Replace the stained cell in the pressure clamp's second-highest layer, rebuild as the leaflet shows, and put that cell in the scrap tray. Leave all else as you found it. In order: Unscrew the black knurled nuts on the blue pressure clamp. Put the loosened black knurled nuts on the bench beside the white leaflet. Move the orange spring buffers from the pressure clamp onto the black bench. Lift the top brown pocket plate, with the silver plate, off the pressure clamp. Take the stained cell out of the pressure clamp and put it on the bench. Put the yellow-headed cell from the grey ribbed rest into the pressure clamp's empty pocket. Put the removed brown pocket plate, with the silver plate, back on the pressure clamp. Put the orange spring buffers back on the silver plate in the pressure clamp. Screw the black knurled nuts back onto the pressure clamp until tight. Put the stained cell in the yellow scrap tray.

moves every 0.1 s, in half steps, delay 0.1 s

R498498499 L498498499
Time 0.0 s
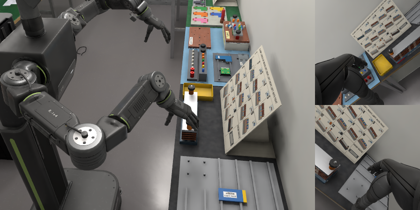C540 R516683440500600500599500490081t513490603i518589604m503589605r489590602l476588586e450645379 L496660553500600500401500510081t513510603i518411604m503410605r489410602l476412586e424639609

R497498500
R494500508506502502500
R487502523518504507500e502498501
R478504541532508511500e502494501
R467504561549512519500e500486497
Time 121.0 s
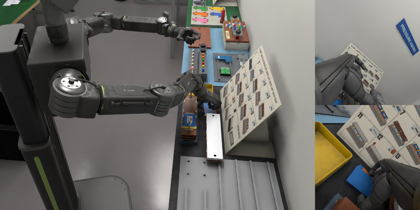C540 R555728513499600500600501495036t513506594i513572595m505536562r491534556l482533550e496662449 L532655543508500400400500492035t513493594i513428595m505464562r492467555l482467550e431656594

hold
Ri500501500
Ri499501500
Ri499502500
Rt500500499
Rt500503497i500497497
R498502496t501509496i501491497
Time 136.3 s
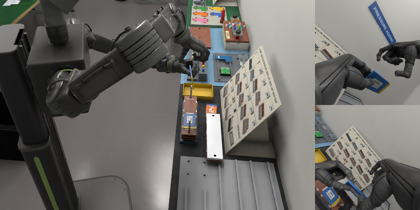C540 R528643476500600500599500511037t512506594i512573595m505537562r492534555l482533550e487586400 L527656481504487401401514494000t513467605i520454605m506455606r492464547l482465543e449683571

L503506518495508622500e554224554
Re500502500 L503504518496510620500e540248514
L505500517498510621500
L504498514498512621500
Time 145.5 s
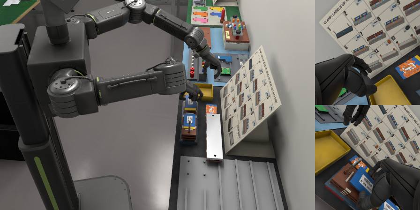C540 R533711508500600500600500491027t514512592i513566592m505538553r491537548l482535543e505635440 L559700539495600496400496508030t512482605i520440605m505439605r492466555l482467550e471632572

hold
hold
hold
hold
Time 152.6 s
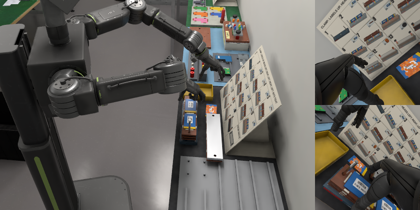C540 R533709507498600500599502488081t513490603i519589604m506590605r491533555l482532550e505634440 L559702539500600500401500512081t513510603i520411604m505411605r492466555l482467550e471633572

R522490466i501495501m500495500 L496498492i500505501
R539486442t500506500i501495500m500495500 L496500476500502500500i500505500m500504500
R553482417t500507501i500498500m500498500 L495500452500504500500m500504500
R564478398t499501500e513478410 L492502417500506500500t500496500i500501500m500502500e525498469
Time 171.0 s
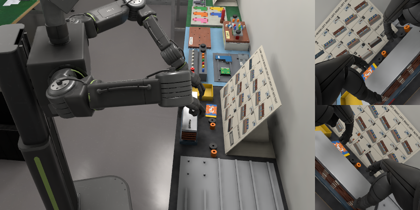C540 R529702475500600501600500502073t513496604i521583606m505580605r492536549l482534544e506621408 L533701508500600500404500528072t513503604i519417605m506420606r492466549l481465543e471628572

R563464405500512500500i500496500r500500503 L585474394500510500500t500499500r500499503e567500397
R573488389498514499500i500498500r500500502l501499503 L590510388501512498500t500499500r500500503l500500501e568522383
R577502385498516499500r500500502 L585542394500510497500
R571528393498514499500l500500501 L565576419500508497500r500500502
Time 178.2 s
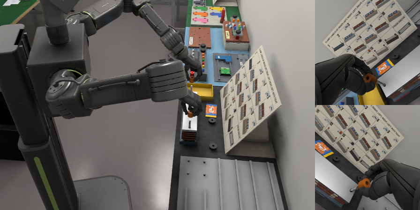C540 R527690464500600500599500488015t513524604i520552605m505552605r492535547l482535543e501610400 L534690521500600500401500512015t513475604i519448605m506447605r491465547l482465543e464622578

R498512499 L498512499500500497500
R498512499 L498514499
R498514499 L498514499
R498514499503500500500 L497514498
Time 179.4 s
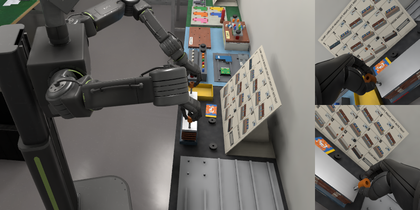C540 R527697464500600501599500488015t513525604i520552605m505552605r492536547l482535543e502614400 L534697520501600501401501512015t513475604i519448605m506447605r491465547l482465543e465626578

R497514500 L498514499
R498514499e504506508 L498514499
R498514499 L498514499
R497514498 L498514499
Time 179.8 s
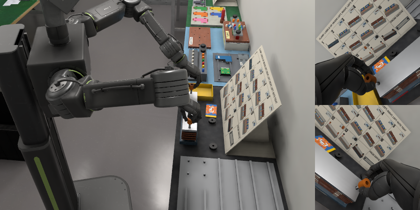C540 R527699464500600501599500488015t513525604i520552605m505552605r492536547l482535543e503616401 L534699520502600501401501512015t513475604i519448605m506447605r491465547l482465543e466628577

R497514498 L497514500
R498514499 L498514499
R498514499 L498514499t502490498i500505499m499506498
R498514499 L498518499
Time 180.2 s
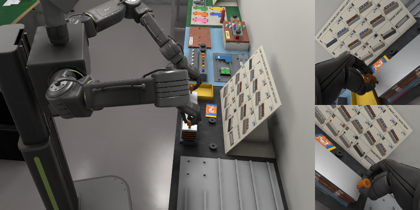C540 R527702464500600501599500488015t513525604i520552605m505552605r492536547l482535543e504617402 L534702520502600501401502512015t513475604i519448605m506447605r491465547l482465543e466629577

R498514499 L498518499
R497514500 L498514499
R497514500 L497512500
R498512499 L497510500
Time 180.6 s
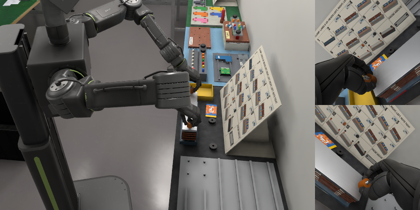C540 R527704464500600501599500488015t514525604i520552605m505552605r492536547l482535543e504619402 L534704520501600501401501512015t514475604i520448605m505448605r491465547l482465543e466631577

Lt500489496m500505498
hold
hold
L498500499
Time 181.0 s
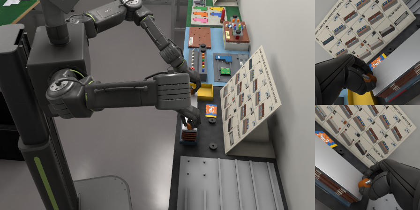C540 R527706464500600501599500488015t514525604i520552605m505552605r492536547l482535543e504620403 L534706520502600501401501512014t514475604i520448605m505448605r491465547l482465543e466631577

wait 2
Rt500506499i499497499m500497499 Lt500495499i499502499m500502499
Rt499500500i500499500m500499500 Lt501500500i500500501m500501500
Rt500499500i500501500m500501500 Lt500501500i500499500m500499500
R497496500t500499500i500502500m500502500 L498498499t500501500i500498500m500498500
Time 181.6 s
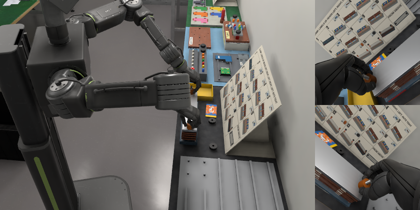C540 R527706464500600501599500488016t513523604i520552605m505552605r492536547l482535543e504620403 L534706520502600501401502512016t513476604i520448605m505447605r491465547l482465543e467632577

R497484500t500499500i500503500m500503500 L498486499t500502500i500498499m500497500
R501464498t500498500i500503500m500503500 L500468497t500503500i500497500m500497500e497476500
R512440494t500492500i500509500m500510500r500498502l500499503e486460486 L505440491500502500500t500509500i500490500m500491500r500500501l500500502e499462494
R530424485t500487500i500514500m500514500r500499503 L513422477500506500500t499512500i500486500m500487500r500501505l500501502e507450485
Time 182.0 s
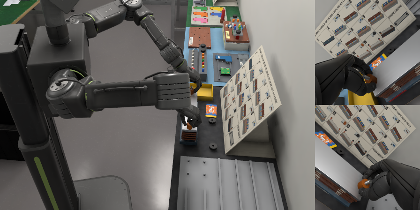C540 R527704464500600501599500488021t513522604i520555605m505555605r492536547l482535543e504619402 L535704520502600501401501512021t514478604i520445605m505444605r491465547l482465543e466631577

R564436472t500490500r500498506l500498505 L535432446500514500500l501502505
R597464459497500500500l500499503 L558458418499520502500r500501503l500501503
R614508453r500500503e501536467 L577484398499526502500r500500502
R612546453r500500502l501500501e510572472 L584502388499528502500r500500502l500500501
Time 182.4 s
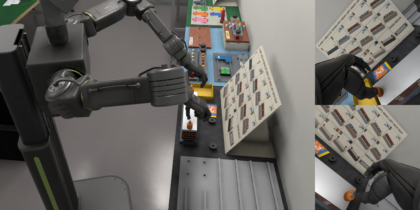C540 R535694461500600501599500488045t513511604i520568605m505568605r492534552l482533547e501613397 L539694514501600500402501518045t513489604i520432605m505432605r492466552l482467547e470624573

R583582464r500500502l501500501e515594481 L581526393499526502500
R550600476 L570552403500524500500r500500502l501500501
R521596486l500500502 L549580429500518500500l501500501
R507578495 L529598454l500500501e533568437
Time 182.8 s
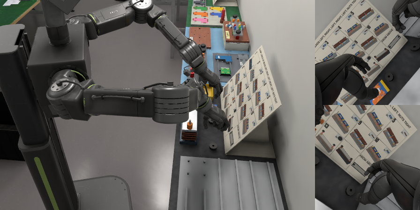C540 R550704455499600500599501488046t513510604i520569605m505569605r492534555l482533548e503624394 L552697498499600500405499532046t512490604i520431605m505431605r492466554l482467548e481627557

R498550499 L512592479r500500501l500500501
L503576493500502497500l500500502
L498548499
hold
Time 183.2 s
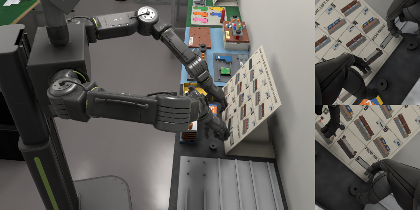C540 R551714454500600500599500488046t513510604i520569605m505569605r492534555l482533550e504631395 L556711492499600500407499536046t513490604i520431605m505431605r492466555l482467549e485637549

hold
L497502500
hold
hold
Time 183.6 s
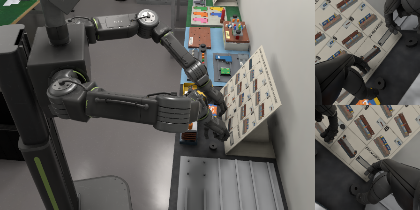C540 R551714454500600500599500488046t513510604i520569605m505569605r492534555l482533550e504631395 L556714492500600500407500536046t513490604i520431605m505431605r492466555l482467550e485639548

R497512500 L497512500
R496526502 L496526499
R494546501 L494546501
R494556501 L494556501
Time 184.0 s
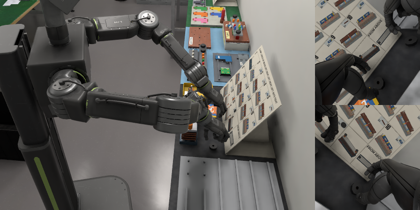C540 R551717454500600500599500488046t513510604i520569605m505569605r492534555l482533550e504632396 L556717492500600500407500537046t513490604i520431605m505431605r492466555l482467550e485640548

R496556499e502548510 L494556501
R497544500e501546506 L496544499
R497526500e498532499 L496528499
hold
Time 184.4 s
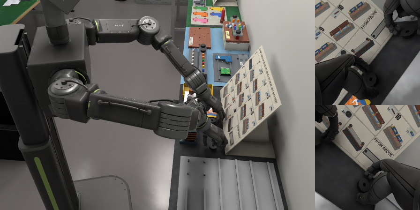C540 R551725454500600500599500488046t513510604i520569605m505569605r492534555l482533550e505639397 L556725492500600500407500536046t513490604i520431605m505431605r492466555l482467550e485645546

hold
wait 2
R498500499t500506500i500494500m500494500 Lt500494500i500506500m500505500
Rt500512500i500489500m500489500 Lt500488500i500511500m500511500
Rt500512500i500488500m500488500 Lt500488500i500512500m500512500
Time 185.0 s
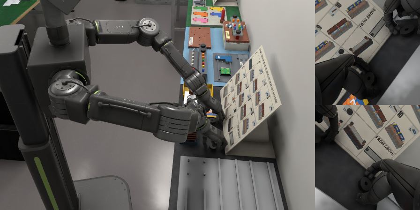C540 R551726454500600500599500488045t513511604i520568605m505568605r492534555l482533550e504641396 L556726492500600500407500536044t513489604i520432605m505432605r492466555l482467550e485647546

Rt500511500i500488500m500488500 Lt500490500i500512500m500512500
Rt500505500i500497500m500495500 L499498502t500501500i500499500m500500499
R497496500t500504499i499498499m500498499 L499496502t501496499i499501499m500501499r500500499l500500499
R497482500t500510497i499497498m500497497r500500498l500500498 L497482500t501489497i499502498m500502498r500500497l501500498e500484500
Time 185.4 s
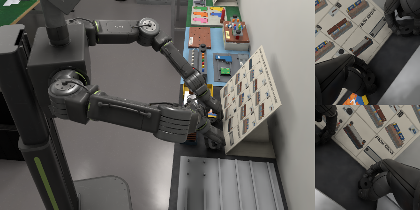C540 R551726454500600500599500488026t513519605i521557606m505557606r492534555l482533550e504641396 L556726492500600500407500536026t512481605i520443606m505443606r492466555l482467550e485647546

R497460500t501515496i499493498m500494497l501500498 L497462500t501486496i499505498m500505498
R497424500r500500497 L497428500t501488497i499506499l501500498
R497394500t501515496i499492498m500492497l501501498 L497398500t501488497i499508499m500507498r500500498l501500498
R492368504r500500498e489428476 L493372505r500500498e493422528
